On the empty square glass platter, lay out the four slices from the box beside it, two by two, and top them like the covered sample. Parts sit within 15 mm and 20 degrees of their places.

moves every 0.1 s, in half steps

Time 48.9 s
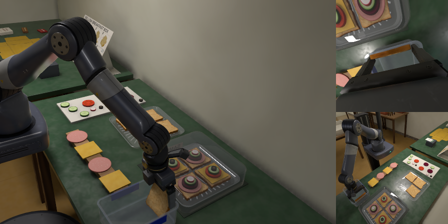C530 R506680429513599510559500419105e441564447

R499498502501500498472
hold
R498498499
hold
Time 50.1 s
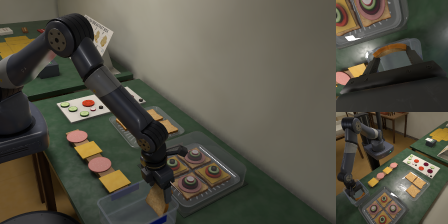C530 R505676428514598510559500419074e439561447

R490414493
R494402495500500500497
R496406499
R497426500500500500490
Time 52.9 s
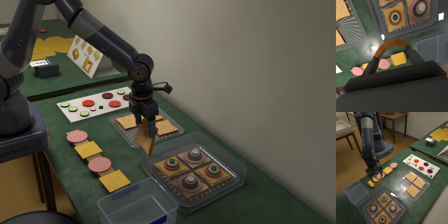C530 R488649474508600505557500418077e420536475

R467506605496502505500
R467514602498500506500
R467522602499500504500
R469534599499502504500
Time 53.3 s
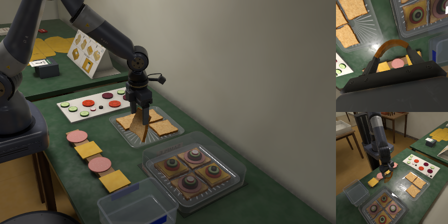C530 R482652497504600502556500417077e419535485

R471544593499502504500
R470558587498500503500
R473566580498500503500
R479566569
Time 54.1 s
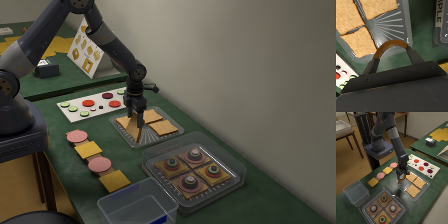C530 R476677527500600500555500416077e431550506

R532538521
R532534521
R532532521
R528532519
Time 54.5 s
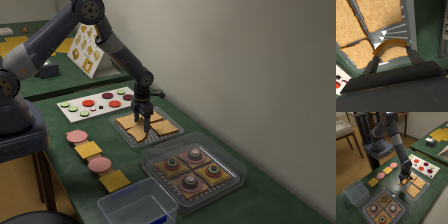C530 R483685532500600500555500416077e438559509

R524534515500500500528
R517530510
R512522507
R506512502
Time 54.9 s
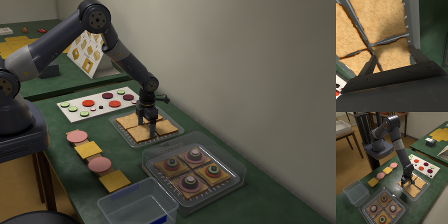C530 R487692535500600500555500416098e442566512

hold
R498498499
hold
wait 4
R500498497
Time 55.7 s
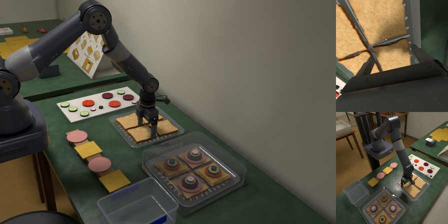C530 R487693535500600500555500416105e442566512

hold
R500498497
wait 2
R498484506
R498470519
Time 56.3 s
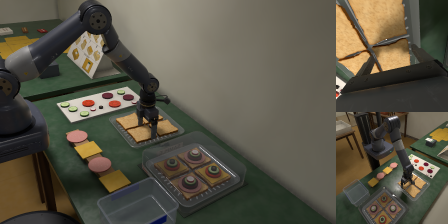C530 R487692535500600500554500416105e442566512

R499472549
R500482577
R501492596
R502498598
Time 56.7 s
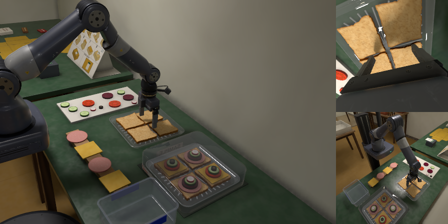C530 R488687550500600500555500416105e439567519

R500502590
R500502577
R499500554
R499498532
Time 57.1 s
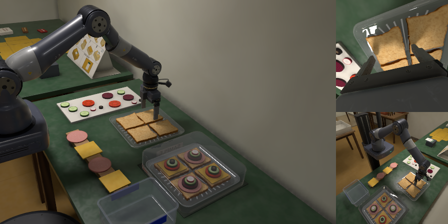C530 R488688567500600500554500416105e437574527

R499498512
R500498503
hold
hold
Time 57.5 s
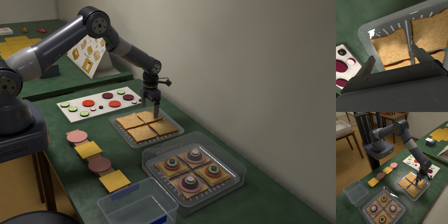C530 R488688569500600500554500416105e437575528

R498514496
R498528496
R498532496
R500528497
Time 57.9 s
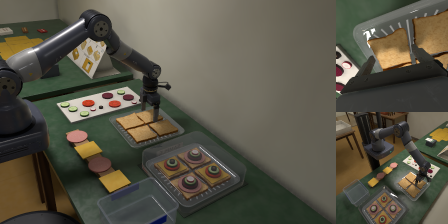C530 R488694568500600500555500416105e438578529

R500516497
R498506499
hold
R498498499500500500478
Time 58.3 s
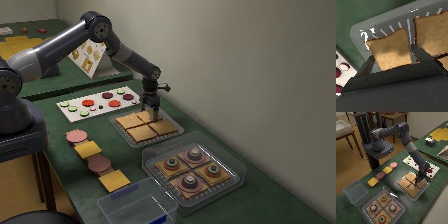C530 R488695568500600500554500416105e439580529

hold
hold
hold
R500498497500500500497
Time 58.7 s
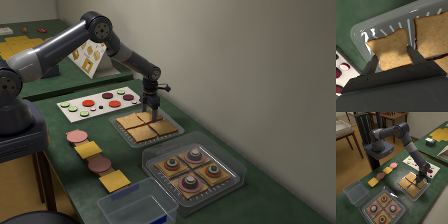C530 R488695568500600500554500416081e439580529

hold
R501498498
R504498501
R506498502
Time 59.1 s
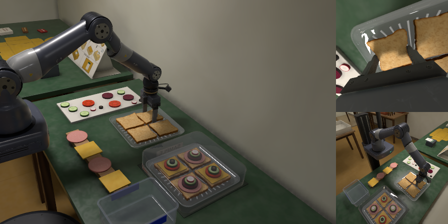C530 R488695568500600500554500416081e439580529

R508500503
R508500503501500498521
hold
R501498498
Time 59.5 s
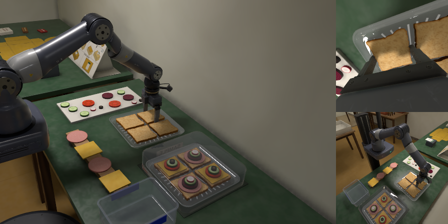C530 R490695569500600500554500416099e439581529

hold
hold
hold
R498478496
R494458491500502500500
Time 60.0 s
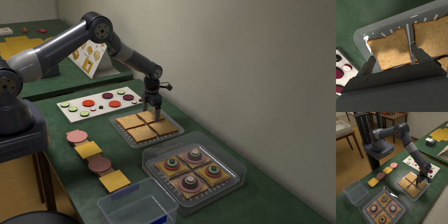C530 R490692569500600500554500416102e439580529

R481454476500512500500
R467466458500524500500
R456478442500532500500
R452490434499536502500
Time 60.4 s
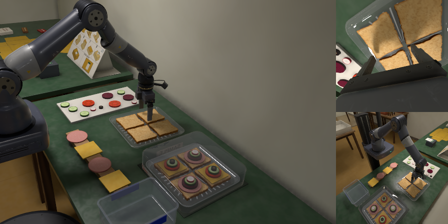C530 R482686559500600500538500407102e435568525

R448496432499540502500
R448496429500540500500
R448496429500538500500
R447494431500538500500
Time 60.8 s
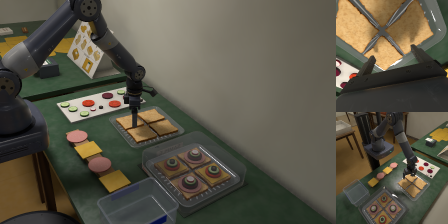C530 R471686544500600500509500400102e432558518

R447494431500540500500
R448496429500540500500
R448496429499540502500
R445496429499538502500
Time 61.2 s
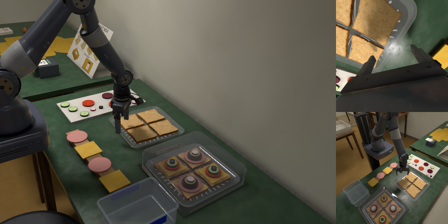C530 R460685529500600500479500402102e429551511

R447496431500538500500
R447496431500538500500
R448496429500540500500
R448496429497540500500
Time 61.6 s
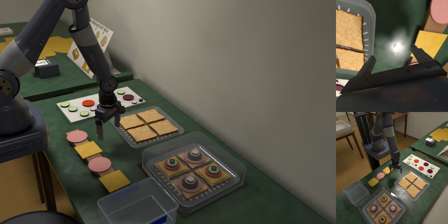C530 R448684514500600501451501413102e427545504

R447496431497538500500
R447496431500538500500
R450496433500538500500
R455496439500534500500
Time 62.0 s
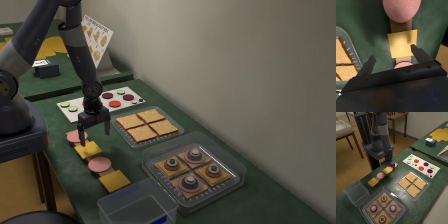C530 R438684500500600500429500430102e426542496

R465498454500526500500
R477498471499516502500
R489498484499508502500
hold
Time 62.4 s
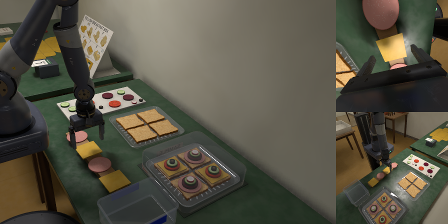C530 R433683495500600500421500438102e425541492

R498500499
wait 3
R500500500
hold
R500500500
hold
R500500500
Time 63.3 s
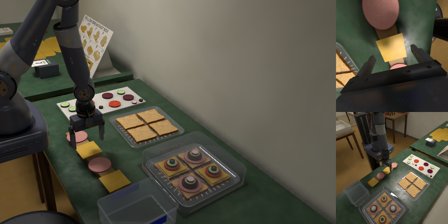C530 R433684495500600500422500438102e426541492

hold
R498506499
R497518498
R497530498
R498536499
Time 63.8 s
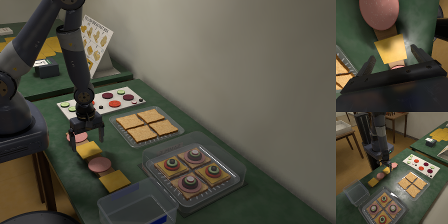C530 R433687495500600500422500438102e430544493

R498534499
R498526499
R498516499
hold
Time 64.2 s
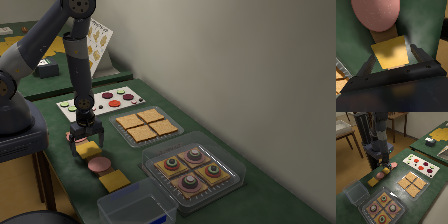C530 R433693494499600500421500438102e435550494

hold
R500498500500500500476
hold
hold
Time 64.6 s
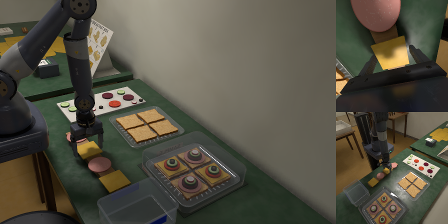C530 R433693495499600500421500438088e435550494

R498500499
hold
R498500499500500500497
hold
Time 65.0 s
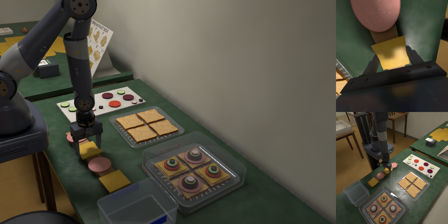C530 R433693494499600500421500438075e436550494

hold
R500500500501500498490
R500502500501500498490
R498504499500500500500
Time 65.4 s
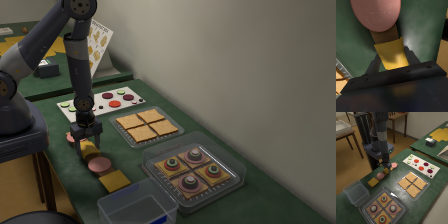C530 R433694495500600500421500438065e436551494

hold
R500498500
R500482500
R498464499500500500503
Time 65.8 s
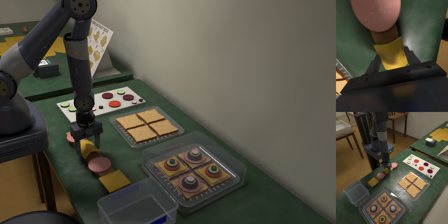C530 R433693495500600500422500438065e435550494

R498460499
R498468499
R500482500500500500497
R500494500
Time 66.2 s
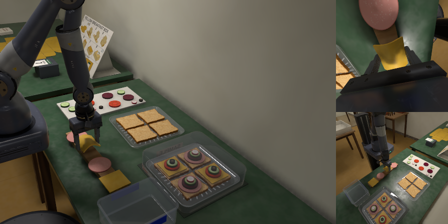C530 R433686495500600500421500438068e428543493

R500500500500500500496
R498500499500500500509
R498498499500500500490
hold
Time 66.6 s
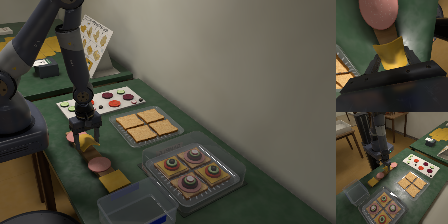C530 R433686495500600500422500438062e428543493

R500500500500500500505
hold
hold
hold
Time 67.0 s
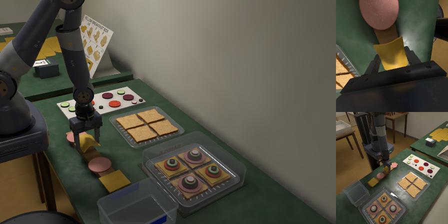C530 R433686495500600500422500438067e428543493

hold
hold
hold
R512498514
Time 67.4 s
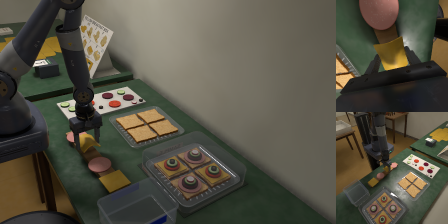C530 R433686495500600500422500438067e428543493

R527498535500502500500
R545496561
R559496579500502500500
R567498587500504500500
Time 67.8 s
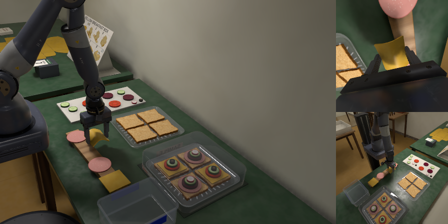C530 R442685507500600500421500439067e427544500

R567500587
R567500587500502500500
R567500587501502498500
R567502587501504498500
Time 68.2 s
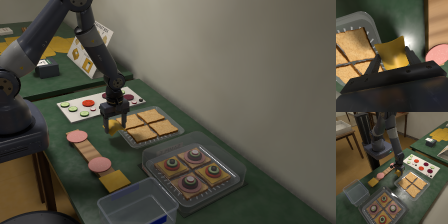C530 R457686526500600499419499441067e428549510

R567502587
R567502587502502501500
R566502589503504500500
R567504587501504498500
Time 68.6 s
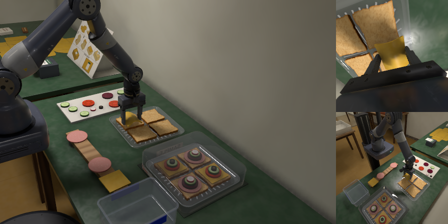C530 R472686545500600500418499443067e432558518

R566502586
R565502583501502498500
R558504576501504498500
R546510559
